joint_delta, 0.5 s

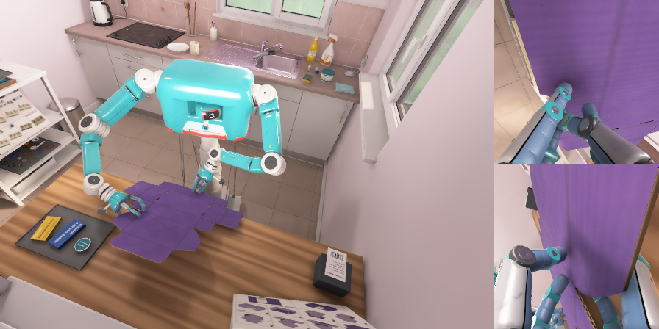R joints 42 48 -51 74 134 -45 118, 547 -176 949, 25 88 -39, -47 -24 -85, 31, tips 0 -23 122, 22 0 122, 0 22 122, -22 0 122. L joints 56 26 -100 120 6 -73 -28, 314 3 853, 51 -39 -77, 81 53 27, 0, tips 0 -20 112, 16 0 131, 0 -24 130, -18 0 131. Torso joints 533. Base. Camera 1042 236 1840, -69 0 -72, -10 99 10

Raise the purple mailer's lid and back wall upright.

R501498499500498503503492t500504500i497500501m500497501r503500501 L500500500499500501500500t500497498i507500500m500503499r500500500 B500500500
